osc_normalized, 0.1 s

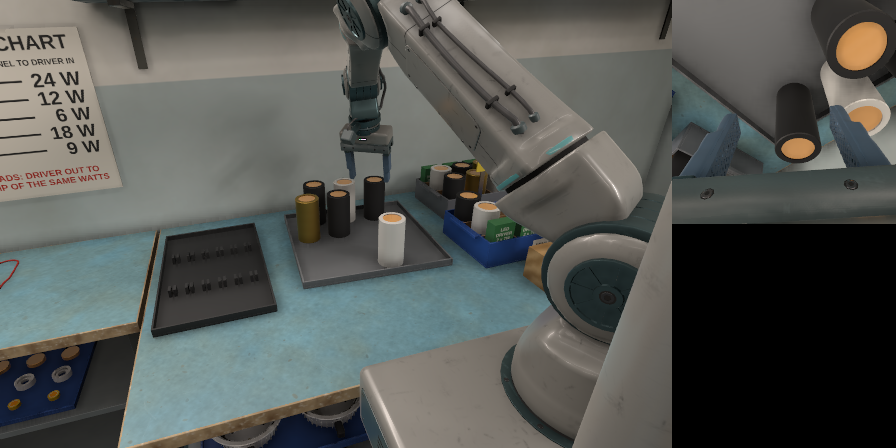R 688 11 155, 18 -15 -97, 61 79 -1, 74. Base. Camera -161 333 486, 86 -24 -45, -28 -96 -3

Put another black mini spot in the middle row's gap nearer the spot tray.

[0.092, 0.119, -0.004, -0.014, -0.017, -0.023, -0.35, 0.000, 0.000, 0.000]
